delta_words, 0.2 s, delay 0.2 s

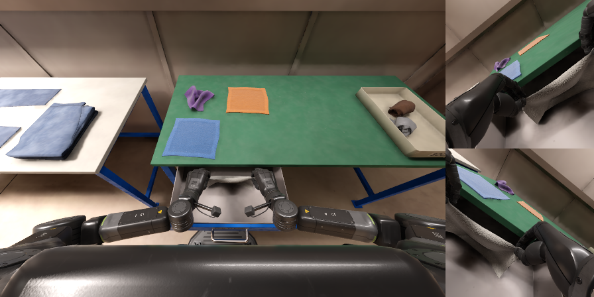R 135 612 263, -14 90 41, -10 -43 90, 0, tips 16 44 122, 16 59 126, 4 56 125, -12 51 121, -27 52 109. L -72 612 263, 14 90 42, -11 43 -90, 0, tips 19 -44 122, 24 -58 126, 4 -53 124, -12 -51 122, -28 -53 109. Base. Head 0 54. Camera 1413, 0 82 57, 100 0 0

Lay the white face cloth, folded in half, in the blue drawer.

R down 2 near 7 tipaway 0t503526486i503479491m500490495r500500500l500501500 L down 2 near 7 tipaway 0 open 1t501474486i496519492m501506497l500500500 B500500500
